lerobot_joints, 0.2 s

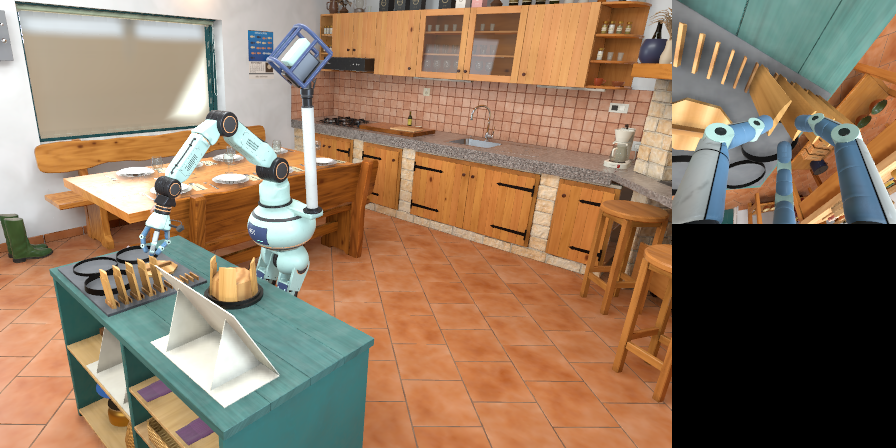R joints -8 40 88 -7 26 13, 638 82 179, 35 1 -94, 94 1 35, 30, tips 0 -23 147, 20 11 147, -20 12 146. Torso joints 311. Base. Camera 1349 1705 897, -69 -65 -34, -69 72 3
{"j1.pos": -8.2, "j2.pos": 40.3, "j3.pos": 88.5, "j4.pos": -7.0, "j5.pos": 26.4, "j6.pos": 13.3, "grip.pos": 21, "thumb_x.pos": 0.0, "thumb_y.pos": -23.2, "thumb_z.pos": 146.6, "index_x.pos": 19.8, "index_y.pos": 11.4, "index_z.pos": 146.6, "middle_x.pos": -19.9, "middle_y.pos": 11.9, "middle_z.pos": 146.3, "t1.pos": 311.4, "forward.pos": 0.0, "left.pos": 0.0, "turn_left.pos": 0.0}

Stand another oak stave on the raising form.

{"j1.pos": -8.3, "j2.pos": 42.2, "j3.pos": 88.8, "j4.pos": -7.7, "j5.pos": 24.2, "j6.pos": 14.1, "grip.pos": 6, "thumb_x.pos": 0.0, "thumb_y.pos": -10.8, "thumb_z.pos": 146.6, "index_x.pos": 9.6, "index_y.pos": 5.2, "index_z.pos": 146.7, "middle_x.pos": -9.9, "middle_y.pos": 5.9, "middle_z.pos": 146.3, "t1.pos": 311.3, "forward.pos": -0.2, "left.pos": 0.0, "turn_left.pos": 0.0}
